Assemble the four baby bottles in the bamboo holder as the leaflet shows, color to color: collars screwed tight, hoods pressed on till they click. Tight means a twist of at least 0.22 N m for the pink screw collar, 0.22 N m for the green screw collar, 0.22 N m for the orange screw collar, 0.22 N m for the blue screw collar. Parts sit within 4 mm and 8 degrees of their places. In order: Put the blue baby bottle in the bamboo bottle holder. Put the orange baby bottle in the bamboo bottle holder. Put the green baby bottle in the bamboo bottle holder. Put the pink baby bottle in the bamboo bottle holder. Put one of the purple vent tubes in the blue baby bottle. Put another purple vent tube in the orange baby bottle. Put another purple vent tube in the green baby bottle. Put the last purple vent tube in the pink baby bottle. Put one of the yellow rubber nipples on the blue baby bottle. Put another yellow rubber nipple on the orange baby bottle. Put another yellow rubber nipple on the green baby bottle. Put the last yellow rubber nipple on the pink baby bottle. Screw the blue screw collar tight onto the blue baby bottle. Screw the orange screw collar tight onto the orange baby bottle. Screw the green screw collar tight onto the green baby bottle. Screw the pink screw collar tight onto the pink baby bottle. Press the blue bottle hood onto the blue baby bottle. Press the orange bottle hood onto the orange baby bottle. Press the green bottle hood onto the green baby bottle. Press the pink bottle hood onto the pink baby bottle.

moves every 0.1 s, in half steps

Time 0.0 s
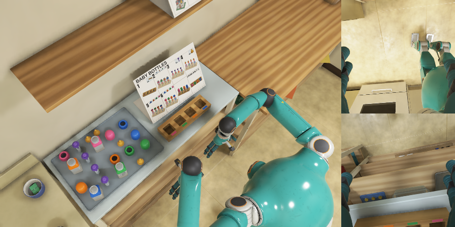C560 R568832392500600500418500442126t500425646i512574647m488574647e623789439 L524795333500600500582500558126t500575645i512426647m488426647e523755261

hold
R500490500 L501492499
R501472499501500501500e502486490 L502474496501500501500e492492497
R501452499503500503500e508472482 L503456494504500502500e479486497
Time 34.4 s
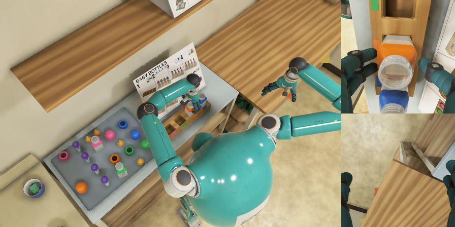C560 R640794444500600500404500529126t500425646i512574647m488574647e690747389 L535839456500600500432500574056t500537645i512463647m488464647e481769405

L500460500
L497438499
L492428493t500503500i500498500m500497500
L478444480500502500500
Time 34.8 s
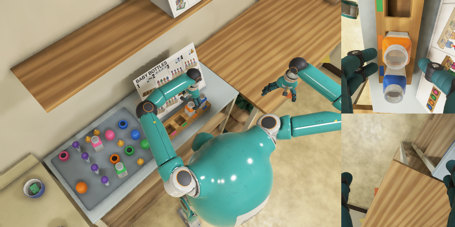C560 R640794444500600500404500529126t500425646i512574647m488574647e690747389 L535826455500600500432500574057t500538645i512463647m488463647e480763403

L460468462500506500500i500498500
L438486439500508500500e431480452
L424498424500510500500
L416502417498510501500
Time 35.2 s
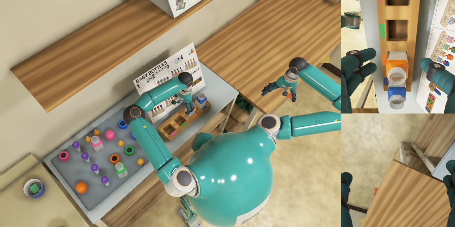C560 R640794444500600500404500529126t500425646i512574647m488574647e690747389 L522822443500600501437499577061t500540645i512462647m488461647e466758393

L416502417498510501500
L415502415500512500500
L412504415500512500500
L412504415498512501500
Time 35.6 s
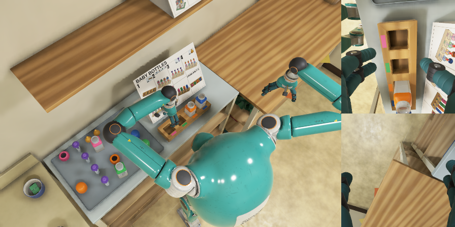C560 R640794444500600500404500529126t500425646i512574647m488574647e690747389 L503823425500600501443499582061t500540645i512462647m488461647e448758373

L413504416498512501500
L412502415498510501500e457494380
L414502414498510501500e469492377
L414502414498510501500e479496374
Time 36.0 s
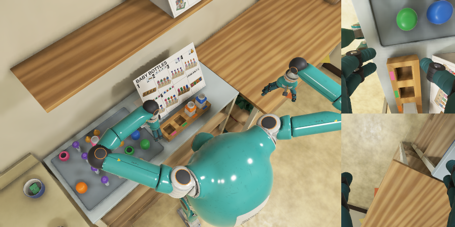C560 R640794444500600500404500529126t500425646i512574647m488574647e690747389 L484823406500600501450499587061t500540645i512462647m488461647e438758346

L414504414498512501500e490496369
L414502414498512501500
L414502414498510501500
L414504414498510501500
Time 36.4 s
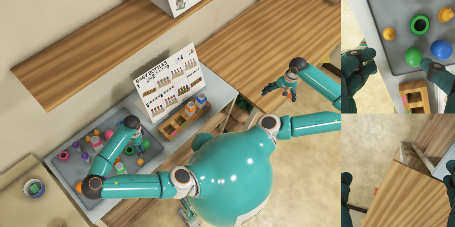C560 R640794444500600500404500529126t500425646i512574647m488574647e690747389 L467824390500600500457500590061t500540645i512462647m488461647e438757317

L417502416498512501500
L427504427498510501500
L441506440501508502500
L460510460501506502500
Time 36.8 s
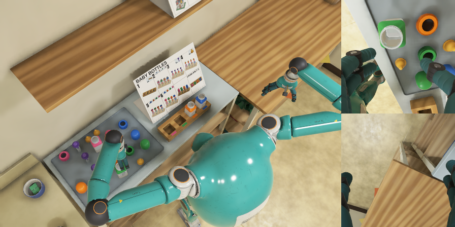C560 R640794444500600500404500529126t500425646i512574647m488574647e690747389 L450825373501600500464500593061t500540645i512462647m488461647e445755297

L475512477
L488510490
hold
hold
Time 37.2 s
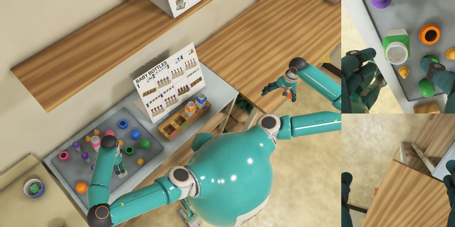C560 R640794444500600500404500529126t500425646i512574647m488574647e690747390 L445827368500600500466500594061t500540645i512462647m488461647e447755294

L502506499498494501500
L502518499498488501500
L501538497500484500500
L501550497500486500500
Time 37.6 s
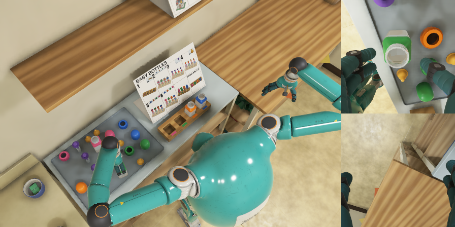C560 R640794444500600500404500529126t500425646i512574647m488574647e690747390 L446831368500600500459500591061t500540645i512462647m488461647e446756295

L501548497500490500500
L500540500500494500500
L500530500500496500500
L500520500
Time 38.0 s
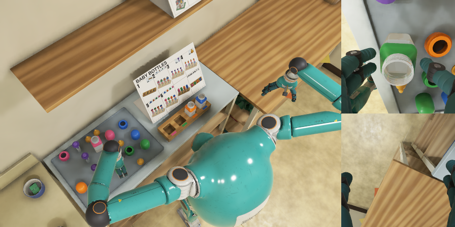C560 R640794444500600500404500529126t500425646i512574647m488574647e690747390 L446840368500600500454500589061t500540645i512462647m488461647e445757297

L500510500
hold
hold
Lt500496500i500504500m500504500
Lt500495500i500505500m500505500
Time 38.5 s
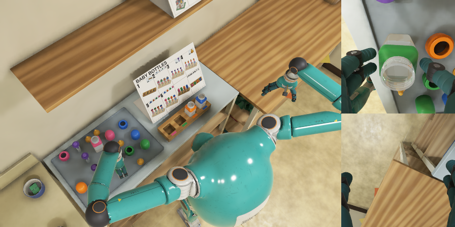C560 R640794444500600500404500529126t500425646i512574647m488574647e690747390 L446841368500600500454500589058t500538645i512463647m488462647e444758297

Lt500495500i500505500m500505500
Lt500495500i500505500m500505500
Lt500495500i500505500m500505500
Lt500495500i500505500m500505500
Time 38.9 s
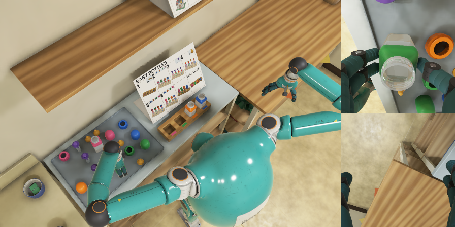C560 R640794444500600500404500529126t500425646i512574647m488574647e690747390 L446841368500600500454500589047t500533646i512468647m488468647e444758297

Lt500501500i500501500m500505500
Lt500496499i500503499m500503499
Lt500490498i500507499m500506499
Lt500483496i500511498m500510498
Li500511498m500511498
Lt500484496i500513497m500512497
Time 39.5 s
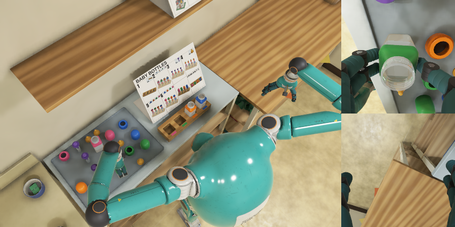C560 R640794444500600500404500529126t500425646i512574647m488574647e690747390 L446841368500600500454500589045t500531645i512469646m488469647e444758297

Lm500513497
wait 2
L500482500
L503462501
L510446511500498500500
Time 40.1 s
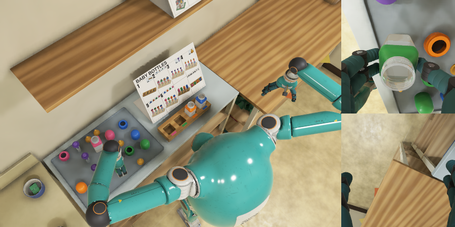C560 R640794444500600500404500529126t500425646i512574647m488574647e690747390 L446837368500600500453500589045t500531645i512470646m488469647e445757296

L522440520500498500500
L542450544500496500500
L563466567500494500500
L576478580499492498500e464504597
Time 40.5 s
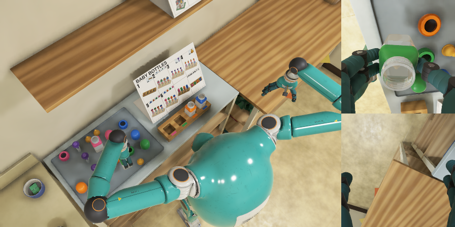C560 R640794444500600500404500529126t500425646i512574647m488574647e690747390 L455827377500600500451500587045t500531645i512470646m488469647e442757304

L584482587501492497500
L588486590502492499500
L590492589500490500500
L588496590500490500500
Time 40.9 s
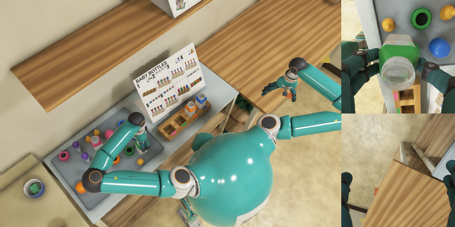C560 R640794444500600500404501529126t500425646i512574647m488574647e690747390 L474824396499600500445500584045t500531645i512470646m488469647e436758331

L588498590501490497500e514498634
L590498589501492497500
L587496588502492499500
L587498588502492499500
